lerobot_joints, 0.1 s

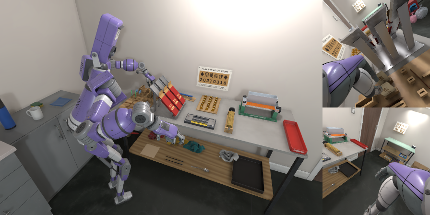R joints 133 136 -79 105 88 -80 13, 176 -617 321, 17 19 -97, 76 -65 1, 88, tips 15 -5 124, 24 98 126, 6 98 125, -10 40 66. L joints 89 57 -77 78 104 -54 -44, 556 278 133, -1 2 -100, -58 82 2, 5, tips 15 -32 124, 15 -61 126, 7 -44 74, -10 -40 66. Torso joints 471. Base. Camera -164 -1110 881, 44 72 -54, 85 -52 -1
{"right_j1.pos": 133.3, "right_j2.pos": 135.8, "right_j3.pos": -79.1, "right_j4.pos": 105.5, "right_j5.pos": 88.4, "right_j6.pos": -80.3, "right_j7.pos": 12.9, "right_grip.pos": 92, "right_thumb_x.pos": 15.1, "right_thumb_y.pos": -4.7, "right_thumb_z.pos": 124.3, "right_index_x.pos": 23.8, "right_index_y.pos": 98.0, "right_index_z.pos": 125.6, "right_middle_x.pos": 6.2, "right_middle_y.pos": 98.4, "right_middle_z.pos": 125.3, "right_ring_x.pos": -10.0, "right_ring_y.pos": 39.9, "right_ring_z.pos": 65.6, "left_j1.pos": 89.0, "left_j2.pos": 57.2, "left_j3.pos": -76.7, "left_j4.pos": 77.8, "left_j5.pos": 104.0, "left_j6.pos": -54.1, "left_j7.pos": -44.4, "left_grip.pos": 5, "left_thumb_x.pos": 15.2, "left_thumb_y.pos": -32.5, "left_thumb_z.pos": 124.1, "left_index_x.pos": 15.4, "left_index_y.pos": -61.3, "left_index_z.pos": 125.6, "left_middle_x.pos": 6.6, "left_middle_y.pos": -43.7, "left_middle_z.pos": 74.0, "left_ring_x.pos": -9.8, "left_ring_y.pos": -40.4, "left_ring_z.pos": 65.7, "t1.pos": 471.2, "forward.pos": 0.0, "left.pos": 0.0, "turn_left.pos": 0.0}

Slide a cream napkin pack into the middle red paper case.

{"right_j1.pos": 133.3, "right_j2.pos": 135.8, "right_j3.pos": -79.2, "right_j4.pos": 105.5, "right_j5.pos": 88.4, "right_j6.pos": -80.2, "right_j7.pos": 12.9, "right_grip.pos": 92, "right_thumb_x.pos": 15.2, "right_thumb_y.pos": -4.9, "right_thumb_z.pos": 124.3, "right_index_x.pos": 23.7, "right_index_y.pos": 98.6, "right_index_z.pos": 125.6, "right_middle_x.pos": 6.2, "right_middle_y.pos": 98.6, "right_middle_z.pos": 125.3, "right_ring_x.pos": -10.0, "right_ring_y.pos": 40.0, "right_ring_z.pos": 65.5, "left_j1.pos": 89.5, "left_j2.pos": 57.3, "left_j3.pos": -77.5, "left_j4.pos": 77.8, "left_j5.pos": 104.4, "left_j6.pos": -53.7, "left_j7.pos": -44.5, "left_grip.pos": 5, "left_thumb_x.pos": 15.2, "left_thumb_y.pos": -32.6, "left_thumb_z.pos": 124.0, "left_index_x.pos": 15.4, "left_index_y.pos": -61.6, "left_index_z.pos": 125.0, "left_middle_x.pos": 6.6, "left_middle_y.pos": -43.7, "left_middle_z.pos": 74.1, "left_ring_x.pos": -9.8, "left_ring_y.pos": -40.0, "left_ring_z.pos": 65.2, "t1.pos": 471.5, "forward.pos": 0.1, "left.pos": 0.0, "turn_left.pos": 0.0}
